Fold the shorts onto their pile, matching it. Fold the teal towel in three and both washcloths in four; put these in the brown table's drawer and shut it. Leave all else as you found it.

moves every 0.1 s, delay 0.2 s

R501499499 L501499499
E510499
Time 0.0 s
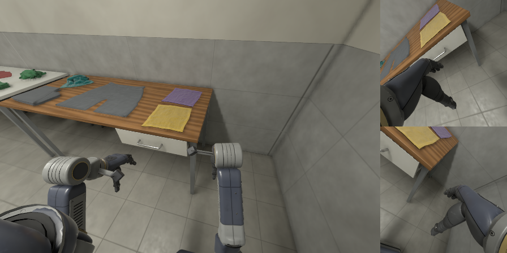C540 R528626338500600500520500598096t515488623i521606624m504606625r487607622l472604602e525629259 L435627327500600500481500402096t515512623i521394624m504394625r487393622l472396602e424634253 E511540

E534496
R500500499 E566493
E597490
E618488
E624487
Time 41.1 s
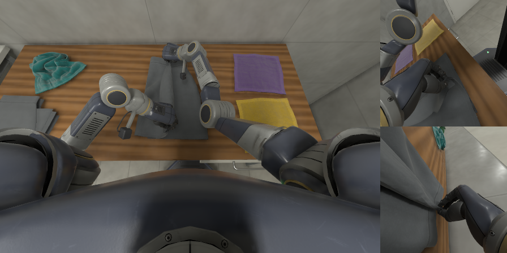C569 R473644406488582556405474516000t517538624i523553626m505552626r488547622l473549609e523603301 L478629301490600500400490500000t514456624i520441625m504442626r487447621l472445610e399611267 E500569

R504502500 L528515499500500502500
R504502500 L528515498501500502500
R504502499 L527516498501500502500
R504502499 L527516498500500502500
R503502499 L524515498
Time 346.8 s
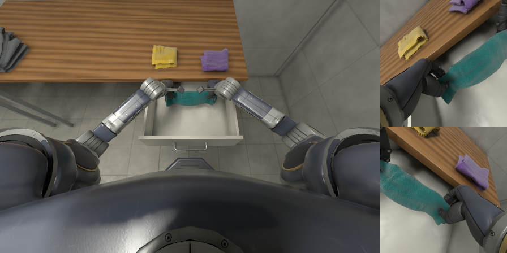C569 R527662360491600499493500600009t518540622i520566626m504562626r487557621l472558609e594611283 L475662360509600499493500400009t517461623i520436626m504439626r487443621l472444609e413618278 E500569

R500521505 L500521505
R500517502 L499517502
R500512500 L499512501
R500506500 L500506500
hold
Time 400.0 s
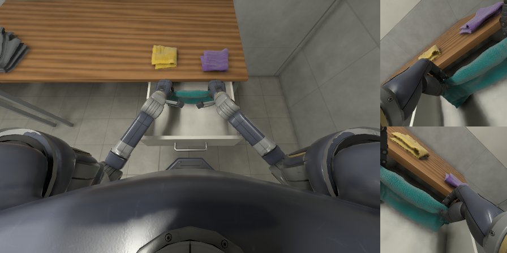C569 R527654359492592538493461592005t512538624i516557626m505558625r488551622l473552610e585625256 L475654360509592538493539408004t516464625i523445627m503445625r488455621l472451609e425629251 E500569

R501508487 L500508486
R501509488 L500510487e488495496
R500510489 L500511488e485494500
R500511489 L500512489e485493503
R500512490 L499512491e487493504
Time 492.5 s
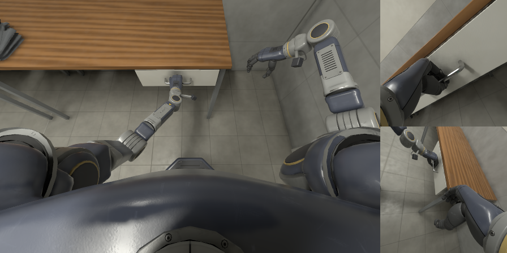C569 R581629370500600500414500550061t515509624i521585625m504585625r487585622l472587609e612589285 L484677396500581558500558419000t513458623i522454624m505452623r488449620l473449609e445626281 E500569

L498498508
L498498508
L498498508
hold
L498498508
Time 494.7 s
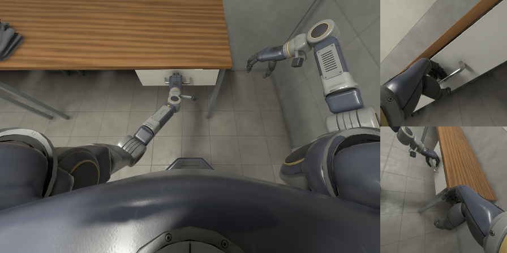C569 R581629370500600500414500550061t515509624i521585625m504585625r487585622l472587609e612589284 L484675392500582557500557418033t515476625i521430625m504428624r487422622l472427610e444628276 E500569

L498498502m500490503
L498498502m500491502r500502500
L498495499m500492501
L498490496m500493501
L499486492m500495501
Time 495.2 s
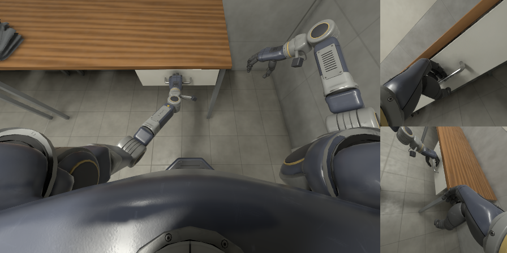C569 R581629370500600500414500550061t515509624i521585625m504585625r487585622l472587609e612589284 L484675392500582557500557418033t515476625i521430625m504426627r487429621l472427610e444628276 E500569

L499485488m500498500
L499484486m500506499
L499484487m500509498
L499487490m500508498
L499492494
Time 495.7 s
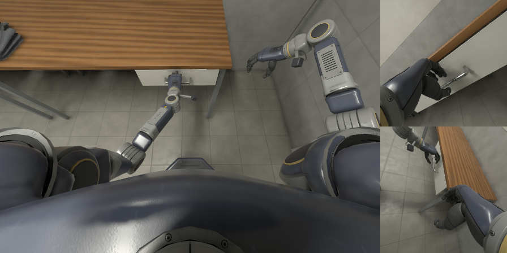C569 R581629370500600500414500550061t515509624i521585625m504585625r487585622l472587609e612589284 L484667387500582557500557418036t515476625i521430625m504422627r487429622l472427610e444630269 E500569

L500496497
Lm500501500
hold
hold
L497495495t500508500i500492500m500492500r500492500l500492500
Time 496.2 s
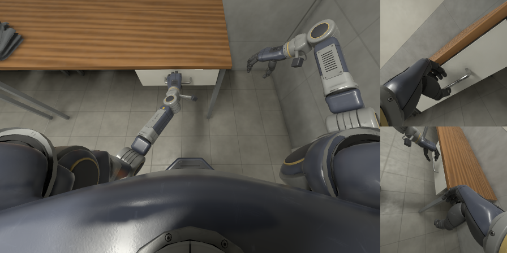C569 R581629370500600500414500550061t515509624i521585625m504585625r487585622l472587609e612589284 L484663384500582557500557418032t515476625i521430625m504430625r487429622l472427610e444631265 E500569

L495490490499500500500t500517500i500483500m500485500r500484500l500483500
L493487485498500500500t500520500i500481500m500481500l500481498
L492484483498500500500m500486500r500486500
L491483482498500500500
L490483483497500500500
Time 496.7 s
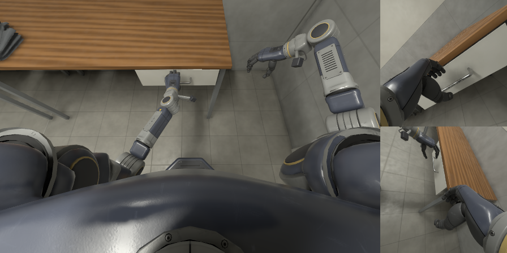C569 R581629370500600500414500550061t515509624i521585625m504585625r487585622l472587609e612589284 L482659379500583556499556417065t515493625i521413626m504414625r487415622l472410609e444631261 E500569

L489484483497500500500
L489484483498500500500
L488485484498500500500
L487485484497500500500
L487485485497500500500
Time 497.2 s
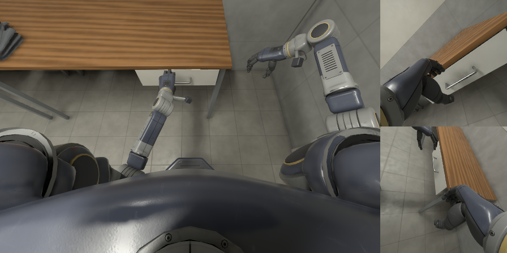C569 R581629370500600500414500550061t515509624i521585625m504585625r487585622l472587609e612589284 L477650370500586552500552414073t515498625i521410625m504409625r487409622l473410609e445632251 E500569

L486486485497500500500
L485486485496500500500
L484486485496500500500
L483487486497500500500
L483486486497500500500
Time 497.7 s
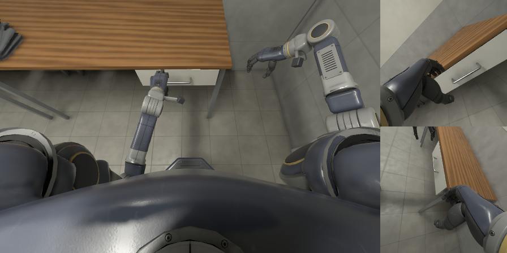C569 R581629370500600500414500550061t515509624i521585625m504585625r487585622l472587609e612589284 L469642362500589546499546411073t515498625i521410625m504409625r487409622l473410609e447632243 E500569

L482487486497500500500
L481488487497500500500
L482489489497500500500
L484490490497500500500
L487493492
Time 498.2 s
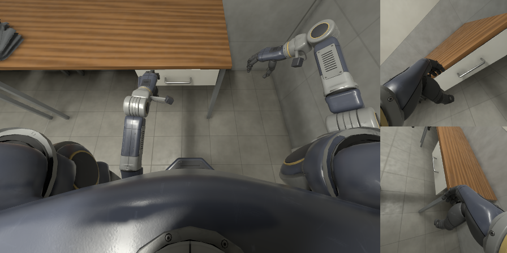C569 R581629370500600500414500550061t515509624i521585625m504585625r487585622l472587609e612589284 L460635354500591541499541409073t515498625i521410625m504409625r487409622l473410609e449631239 E500569

L490495495498499500500
L495497497
hold
hold
E502498
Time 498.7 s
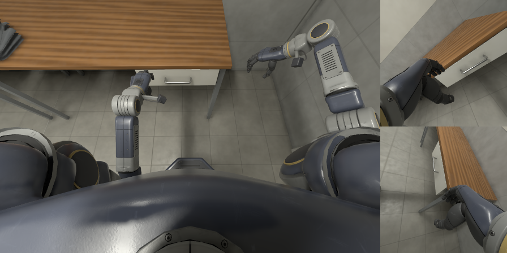C569 R581629370500600500414500550061t515509624i521585625m504585625r487585622l472587609e612589284 L455633351500593537500537407073t515498625i521410625m504409625r487409622l473410609e450631239 E500569

E519482
E548454
E581421
E606397
E617386
E610393
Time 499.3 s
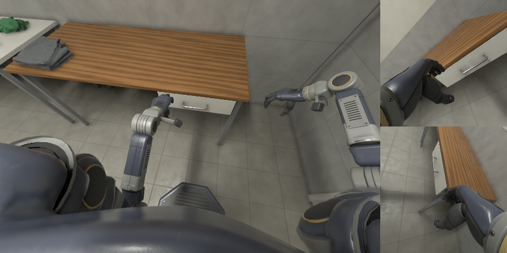C556 R609632345500600500427500569061t515509624i521585625m504585625r487585622l472587609e619592255 L482635356508593536479537410073t515498625i521410625m504409625r487409622l473410609e451634248 E513556

E587416
E552450
hold
hold
hold
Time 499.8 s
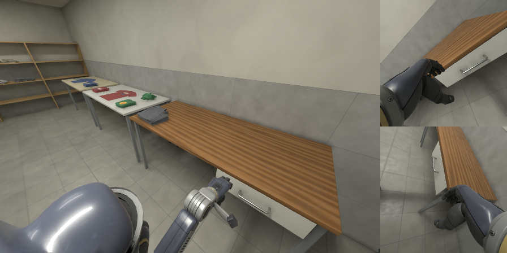C529 R647640277500600500468500595061t515509624i521585625m504585625r487585622l472587609e614600193 L540643346524593528439537430073t515498625i521410625m504409625r487409622l473410609e463642265 E541529

hold
hold
hold
hold
hold
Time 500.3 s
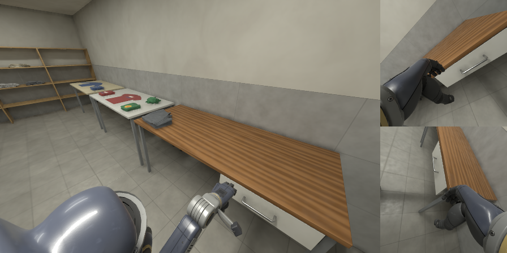C528 R648640275500600500470500595061t515509624i521585625m504585625r487585622l472587609e613600191 L542644346525593528438537431073t515498625i521410625m504409625r487409622l473410609e463642266 E542528

hold
hold
hold
hold
hold
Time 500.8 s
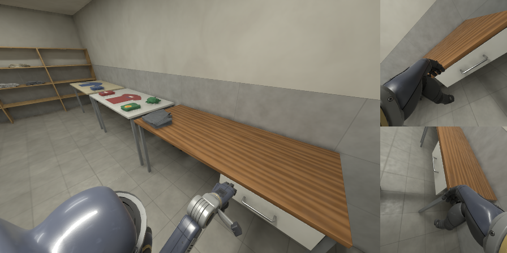C528 R648640275500600500470500595061t515509624i521585625m504585625r487585622l472587609e613600191 L542644346525593528438537431073t515498625i521410625m504409625r487409622l473410609e463642266 E542528

done
